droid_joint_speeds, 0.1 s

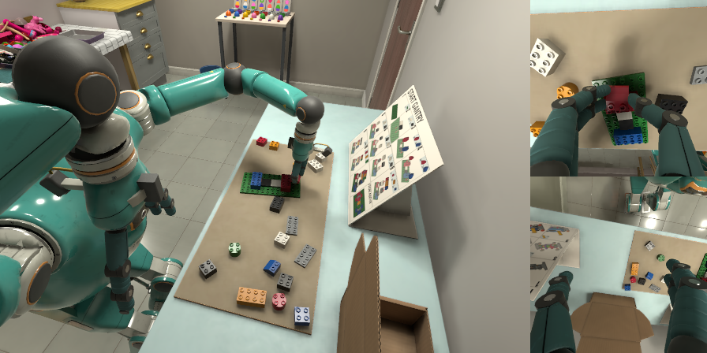R joints 12 131 65 112 -38 106 152, 311 -231 1117, 0 0 -100, 0 100 0, 126, tips 0 -75 146, 12 74 147, -12 74 147. L joints 112 65 -72 89 -84 96 -57, 564 216 863, -5 5 -100, -29 -96 -3, 24, tips 0 20 145, 12 -19 146, -12 -22 147. Torso joints 353. Base. Camera 475 -449 1454, -1 74 -67, 100 3 2

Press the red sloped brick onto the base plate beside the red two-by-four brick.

[0.00, 0.00, 0.00, 0.00, 0.00, 0.00, 0.00, 0.00, 0.000, 0.000, 0.000, 0.000, 0.000, 0.000, 0.000, 0.000, 0.000, 0.00, -0.06, -0.05, -0.03, -0.10, -0.01, 0.32, 0.93, 0.000, 0.000, 0.000, 0.000, 0.000, 0.000, 0.000, 0.000, 0.000, 0.000, 0.000, 0.000, 0.00]
